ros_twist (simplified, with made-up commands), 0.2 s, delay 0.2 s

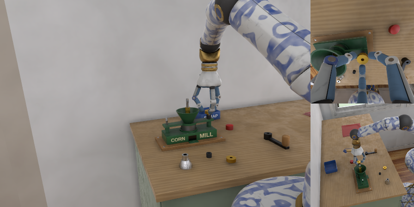R 623 7 117, 0 5 -100, -59 -81 -4, 34, tips 0 -25 146, 22 13 147, -21 13 146. Base. Camera -213 364 369, 96 -17 -23, -19 -98 -8

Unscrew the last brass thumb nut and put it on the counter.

twist: {linear: {x: 0.000, y: 0.000, z: -0.010}, angular: {x: -0.01, y: 0.08, z: -1.55}}
gripper: {position: 0.035}
thumb: {thumb_x: 0.000, thumb_y: 0.000, thumb_z: 0.000}
index: {index_x: 0.000, index_y: 0.000, index_z: 0.000}
middle: {middle_x: 0.000, middle_y: 0.000, middle_z: 0.000}
cmd_vel: {linear: {x: 0.000, y: 0.000}, angular: {z: 0.00}}
